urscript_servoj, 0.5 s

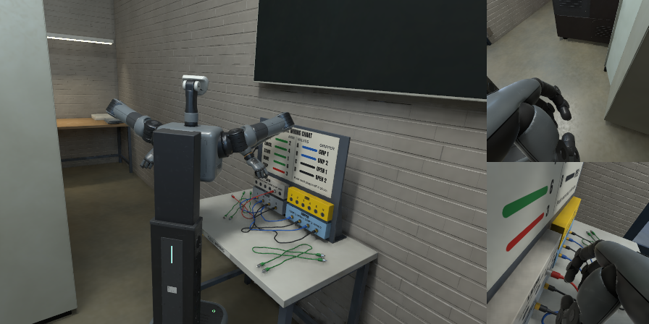R joints 98 70 -114 108 -92 97 15, 431 -311 221, 24 -24 -94, -72 -69 0, 8, tips 17 29 108, 25 63 109, 6 43 75, -13 41 67. L joints 100 92 -124 110 -88 90 40, 373 416 224, 23 45 -86, 97 -4 24, 8, tips 17 -29 107, 25 -64 108, 6 -43 74, -13 -40 67. Torso joints 744. Base. Camera -1291 -511 807, 95 18 -27, 20 -98 6
servoj([1.7058, 1.2144, -1.9933, 1.8804, -1.5983, 1.6972, 0.2625]) # right
rq_move(234) # right
set_thumb([0.017, 0.029, 0.108]) # right
set_index([0.025, 0.063, 0.109]) # right
set_middle([0.006, 0.043, 0.075]) # right
set_ring([-0.013, 0.041, 0.067]) # right
servoj([1.7536, 1.6005, -2.1560, 1.9208, -1.5304, 1.5761, 0.6997]) # left
rq_move(235) # left
set_thumb([0.017, -0.029, 0.107]) # left
set_index([0.025, -0.064, 0.108]) # left
set_middle([0.006, -0.043, 0.074]) # left
set_ring([-0.013, -0.040, 0.067]) # left
set_torso([0.744])
set_base([0.000, 0.000, 0.0000])

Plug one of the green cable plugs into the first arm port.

servoj([1.7055, 1.0834, -1.9435, 1.9043, -1.5910, 1.7065, 0.2964]) # right
rq_move(221) # right
set_thumb([0.017, 0.026, 0.108]) # right
set_index([0.025, 0.067, 0.109]) # right
set_middle([0.006, 0.044, 0.075]) # right
servoj([1.7523, 1.6012, -2.1567, 1.9178, -1.5309, 1.5743, 0.6956]) # left
rq_move(233) # left
set_index([0.026, -0.063, 0.108]) # left
set_middle([0.006, -0.043, 0.075]) # left
set_base([0.000, 0.000, -0.0010])
